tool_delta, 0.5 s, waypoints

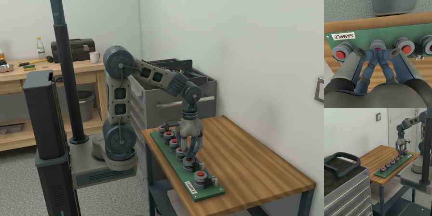R 90 617 992, 0 100 0, 52 0 86, 2, tips 0 -11 158, 11 0 159, 0 11 159, -10 0 159. Base. Camera 714, -1 39 92, 100 3 0

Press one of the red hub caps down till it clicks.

R500500506500500500498t500505497i492500496m500491495r508500496 B500500500
